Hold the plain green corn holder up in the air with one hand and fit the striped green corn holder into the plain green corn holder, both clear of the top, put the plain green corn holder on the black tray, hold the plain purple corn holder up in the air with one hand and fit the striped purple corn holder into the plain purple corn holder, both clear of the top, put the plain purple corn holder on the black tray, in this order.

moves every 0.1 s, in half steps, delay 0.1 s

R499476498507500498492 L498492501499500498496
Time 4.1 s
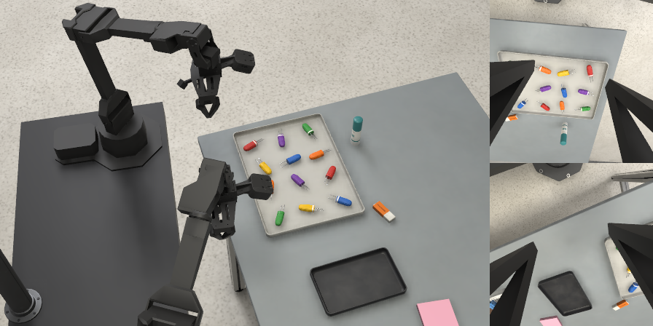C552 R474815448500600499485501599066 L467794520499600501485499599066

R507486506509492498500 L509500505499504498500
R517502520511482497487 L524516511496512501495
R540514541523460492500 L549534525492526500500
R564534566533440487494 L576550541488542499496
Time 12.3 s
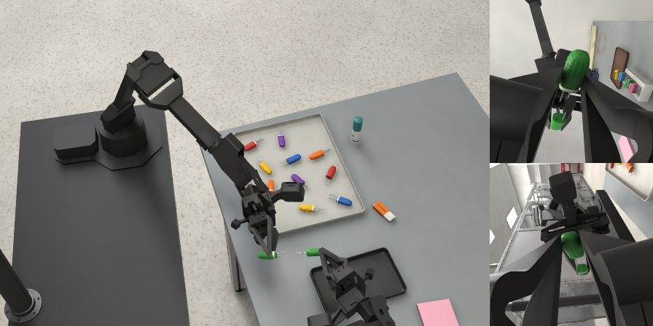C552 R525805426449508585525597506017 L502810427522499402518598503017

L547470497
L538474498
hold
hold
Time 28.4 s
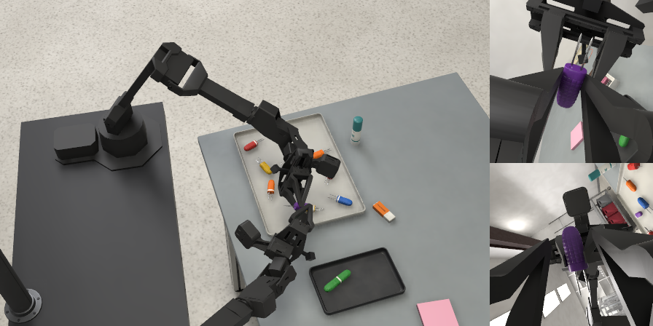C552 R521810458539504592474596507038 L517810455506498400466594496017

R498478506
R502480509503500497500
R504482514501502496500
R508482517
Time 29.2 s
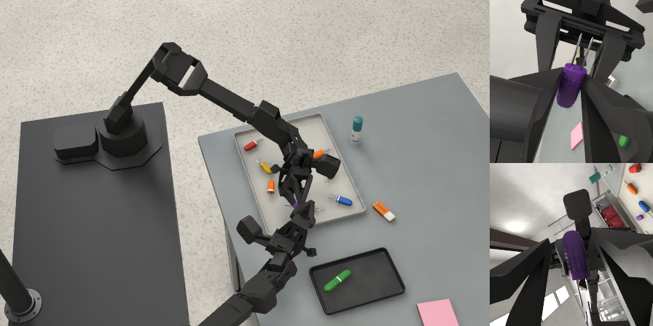C552 R522810460541506591475597505018 L517810456506498400466594496017

hold
hold
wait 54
R498474501507500498500 L498464501496500493521
R494466498 L497462503
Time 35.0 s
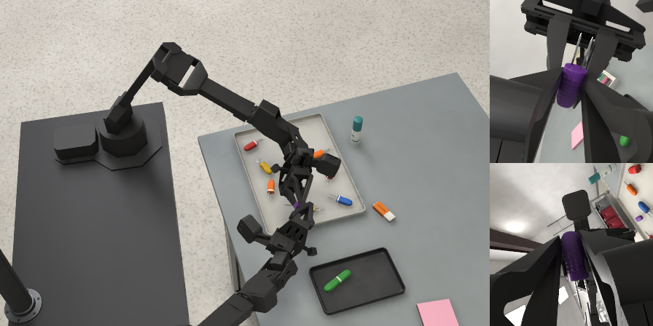C552 R523810460541506591475597505018 L518810456506498400466594496017

R494464498 L495456517496500491500
L491450533498500493500
L487452561507500498500
R499464496507500498500 L487456588519498506500
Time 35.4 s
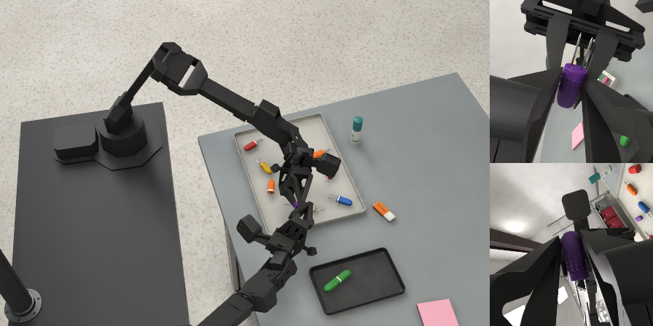C552 R521810461540506592475597505019 L516810457504499400466594497018

L493468617539494517500
L507480643557486527500
L524490671573476536500
L522484669582470534500
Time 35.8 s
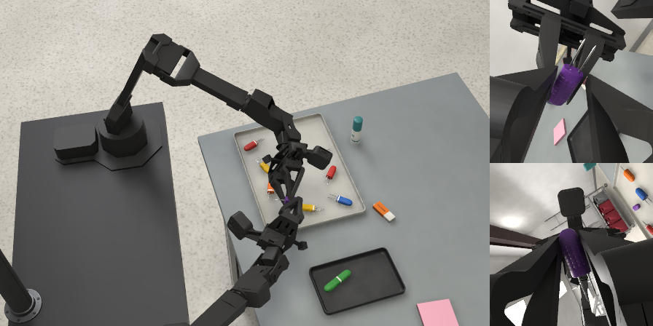C552 R521809461540505592475597505017 L515813473504526403449584520038

L499492641586472535500
L494498636589468532500
L494506638589464530500
L493516640590458528500
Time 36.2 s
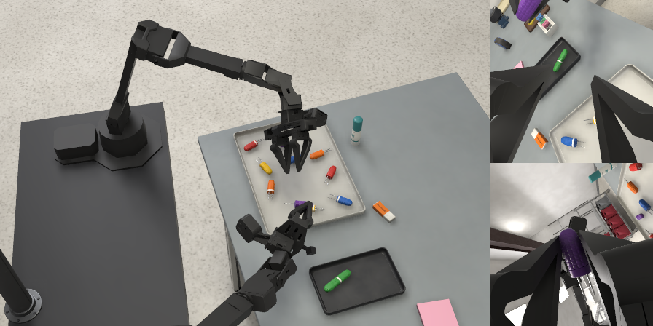C552 R522809461540505591475597505017 L515819491504564423428556542038

L495536640592454527500
L497556641593452525500
L491564639594450521500
L486570635595448517500
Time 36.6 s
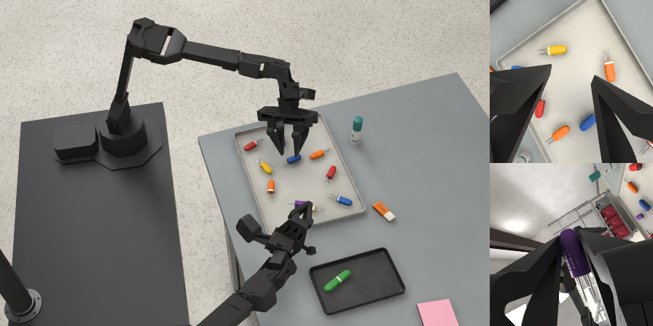C552 R522809461540505591475597505017 L513831515503595470409515538038

L488578636597448511500
L488582634596448505500
L493578627590452497500
L496570613584458491500
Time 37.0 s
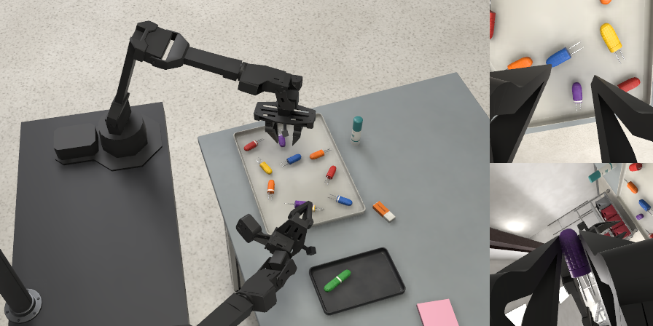C552 R522809461540505591475597505017 L512842533500599514401497515038

L497556589567470490500
L500540565550480492500
L500522537529490494500
L501508519516496496500
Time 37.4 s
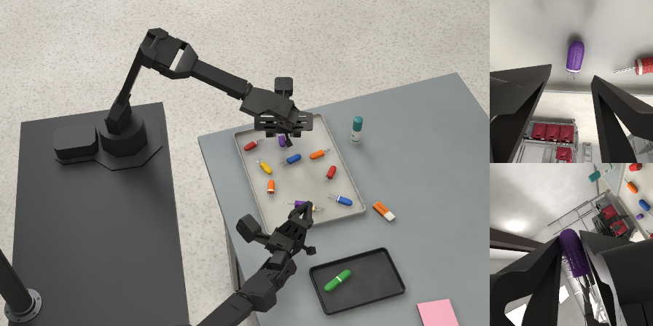C552 R522810461540505591475597505017 L511851547498588547400500496038

hold
hold
L504498499501498496497
L506502500501494496495
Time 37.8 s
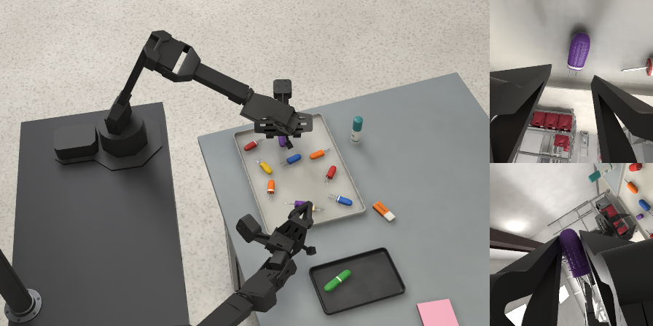C552 R522810461540505591475597505017 L511852548498586551400501495035

L506514500501488496500
L506522502501484496500
L506522502501484496500
L503518503501486498500
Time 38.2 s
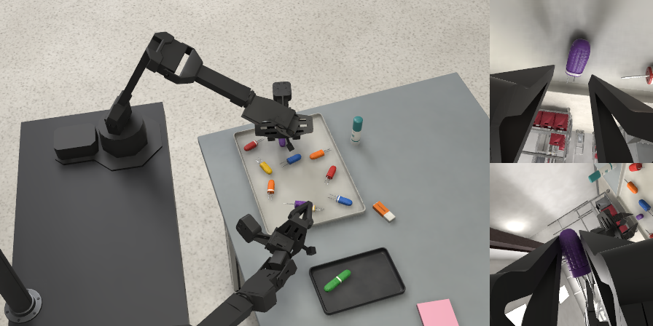C552 R522810461540505591475597505017 L511855548495586551401501489033

hold
L506500502
hold
hold
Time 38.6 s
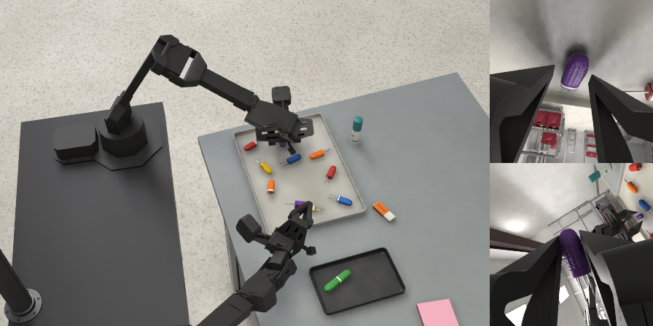C552 R522810461540505591475597505017 L511858549493585551401500485033

L508490502501498496467
hold
hold
hold
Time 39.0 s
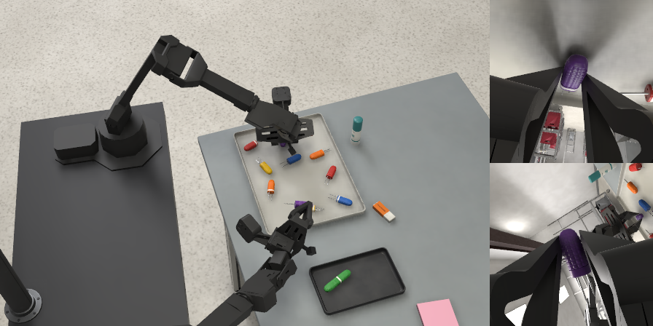C552 R522810461540505591475597505017 L511859549492585552401501484017

L508484500499500496500
L511460499498500491500
L512434493495502488500
L508412479489506487500
L501390459478514481500
L492378425464524475500
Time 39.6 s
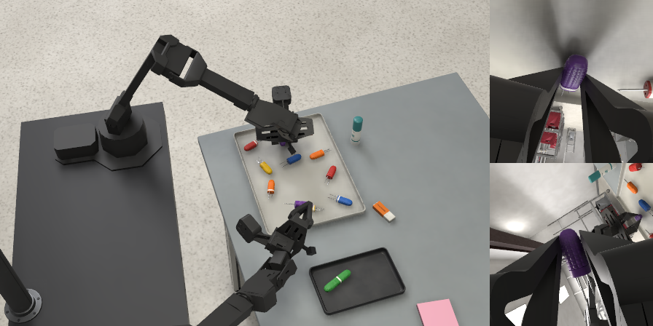C552 R522810461540505591475597505017 L510855548493586550401500486017

L482374395449534469500
L475376370436544463500
L471376354429550457500
L468378343426554452500
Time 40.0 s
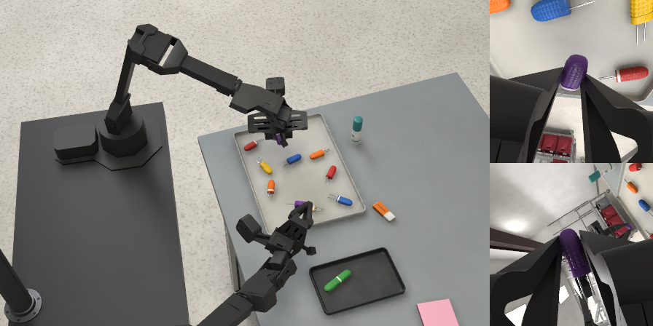C552 R522810461540505591475597505017 L507840530513597522401513505017

L465378338428554448500
L461376333427554444500
L455374331427554442500
L453374330428554438500
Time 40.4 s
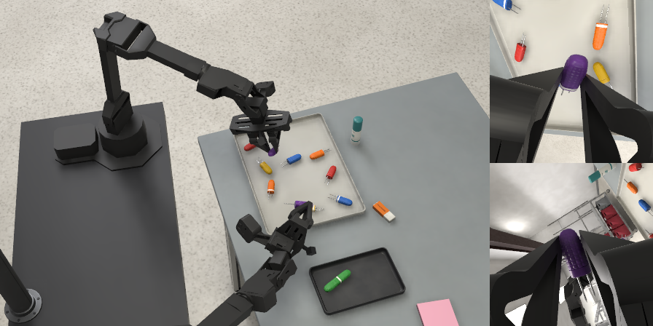C552 R522810461540505591475597505017 L503828509534593484410537522017

L453374332429552436500
L456380344433546437500
L459390359436536440500
L466416380446526449500
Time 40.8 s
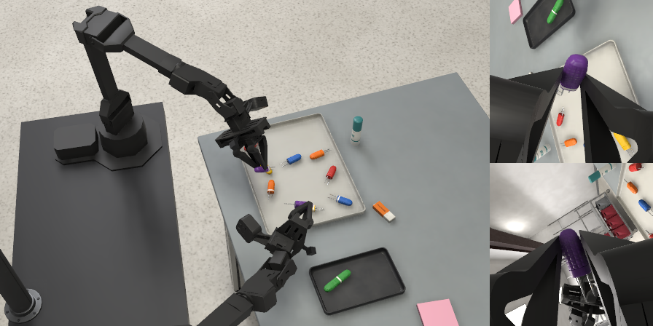C552 R522810461540506591475597505017 L496814483547567443434570527017

L473442399456518458500
L477454414462514466500
L482462426467512472500
L490464433469510477500
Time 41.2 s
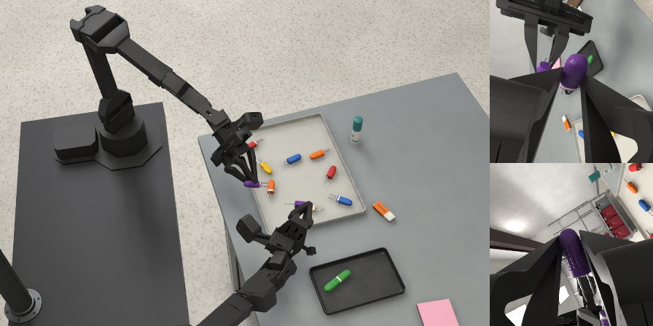C552 R522810461540506591475597505017 L492806467551540424457588517017

L503460440471506477500
L517466449474504482500
L532474459479502488500
L536480469485500494500
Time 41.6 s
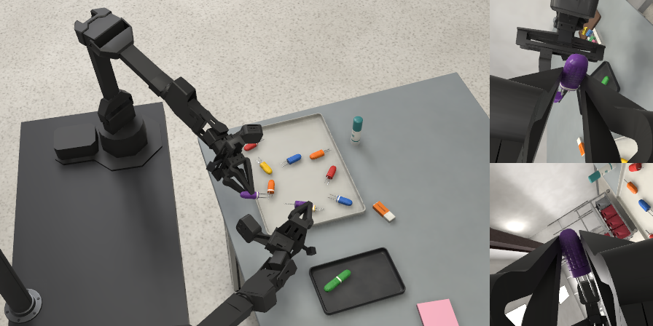C552 R522810461540506591475597505017 L493802458552523418469595507017

L533486478491500495500
L524488488
L516486494
hold
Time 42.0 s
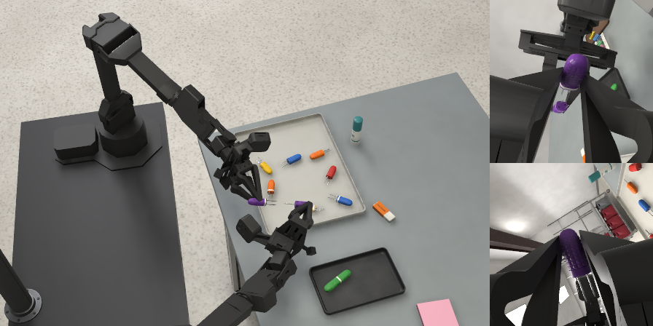C552 R522810460540506591475597505017 L496803455552521417470595505017

R499466496
L504482499
L505492504496506493500
L507504510495510488500
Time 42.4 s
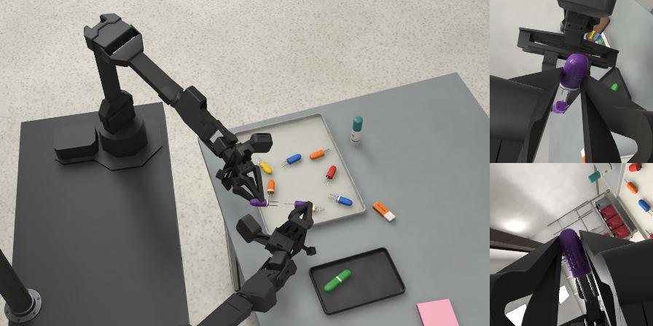C552 R522810460540506591475597505017 L497803455552520417470595505017

L510512515494514486500
L512516518494516486500
L519506514493512488500
L527494508495508490500
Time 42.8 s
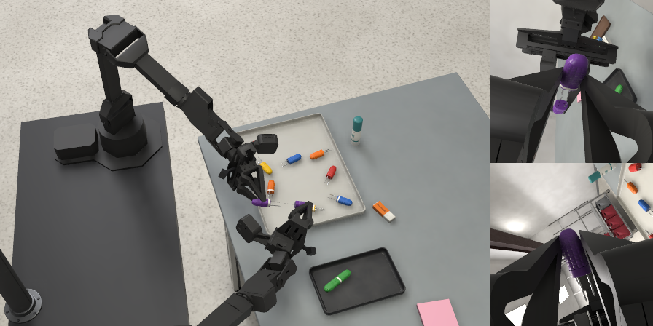C552 R522810460540506591475597505017 L499805457546515413477597504017

L532490503
L535484500
L527484500497502495500
hold
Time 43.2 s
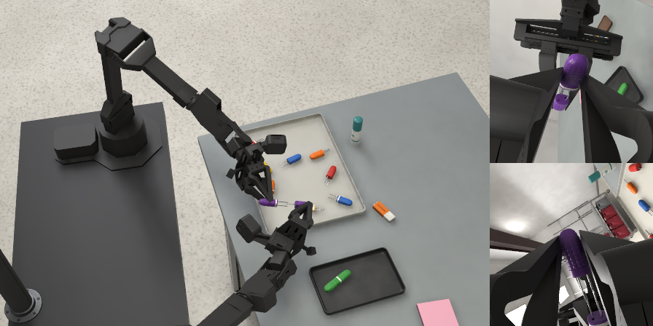C552 R522810460540506591475597505017 L503807458545514412479598504017

hold
hold
L507482498
L509482498
L511482497
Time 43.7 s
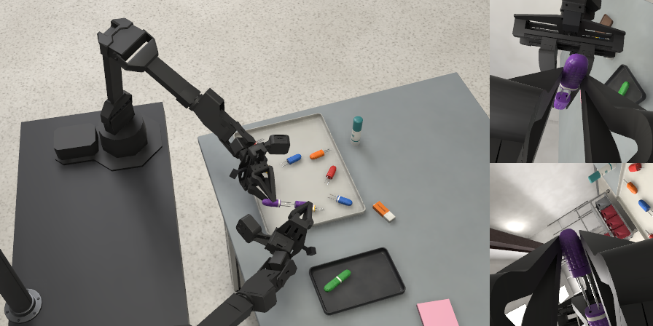C552 R522810460540506591475597505017 L504807458545514412479598505017

L511482499
hold
hold
hold
